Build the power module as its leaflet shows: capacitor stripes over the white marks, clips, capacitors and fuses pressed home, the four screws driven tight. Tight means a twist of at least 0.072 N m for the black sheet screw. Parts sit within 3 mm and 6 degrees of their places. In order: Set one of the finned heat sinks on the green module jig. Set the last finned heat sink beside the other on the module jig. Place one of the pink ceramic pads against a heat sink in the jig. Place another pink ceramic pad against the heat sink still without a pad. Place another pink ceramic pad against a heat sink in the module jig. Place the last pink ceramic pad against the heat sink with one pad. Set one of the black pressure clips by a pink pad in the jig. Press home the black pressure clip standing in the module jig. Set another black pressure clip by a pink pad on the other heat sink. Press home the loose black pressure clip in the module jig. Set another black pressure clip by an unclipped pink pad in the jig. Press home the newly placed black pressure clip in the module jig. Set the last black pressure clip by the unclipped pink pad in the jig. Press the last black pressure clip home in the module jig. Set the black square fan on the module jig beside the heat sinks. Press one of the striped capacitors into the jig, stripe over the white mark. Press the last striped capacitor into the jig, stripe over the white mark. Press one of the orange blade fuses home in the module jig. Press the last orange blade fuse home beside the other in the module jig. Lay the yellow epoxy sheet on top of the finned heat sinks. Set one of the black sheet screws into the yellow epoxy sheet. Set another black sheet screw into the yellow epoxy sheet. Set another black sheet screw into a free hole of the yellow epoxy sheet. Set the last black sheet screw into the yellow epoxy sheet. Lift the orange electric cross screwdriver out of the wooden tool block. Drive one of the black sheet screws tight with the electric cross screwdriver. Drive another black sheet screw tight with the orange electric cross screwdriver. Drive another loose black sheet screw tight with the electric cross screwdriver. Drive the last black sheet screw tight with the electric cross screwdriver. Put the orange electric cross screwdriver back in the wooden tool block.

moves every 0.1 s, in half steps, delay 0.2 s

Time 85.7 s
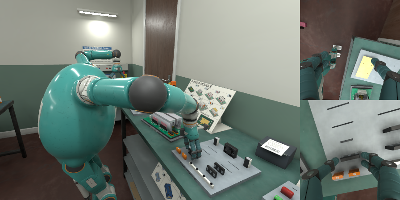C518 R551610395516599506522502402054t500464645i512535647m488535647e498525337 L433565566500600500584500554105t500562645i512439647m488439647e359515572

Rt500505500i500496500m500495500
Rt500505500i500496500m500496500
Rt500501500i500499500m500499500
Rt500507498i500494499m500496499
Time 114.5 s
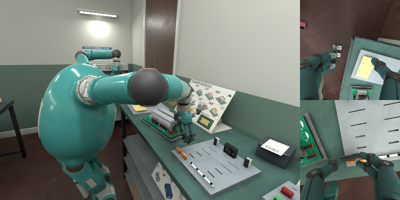C518 R543596407515599506529502404037t500472645i512530647m488522646e500522339 L433565567500600500584500554105t500562645i512439647m488439647e359515572

R445484611499492502500i500491498e566510585
R448486610500494500500t500506499m500501500e563512594
R453490599502494501500t500505499
R461496580501494502500i500491498
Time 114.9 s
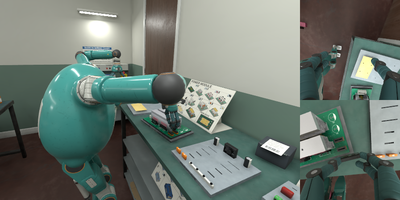C518 R531593433514599507534502406036t500472645i512530647m488521646e515526355 L433565566500600500584500554105t500562645i512439647m488439647e359515572

R471508560
R480532540500498500500i500490498
R489548522
R495550509
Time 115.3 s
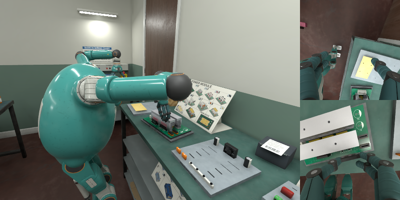C518 R522592451513599508538502407037t500472646i512530647m488522646e524529372 L433565567500600500584500554105t500562645i512439647m488439647e359515572

R499538502
R501518498
hold
hold
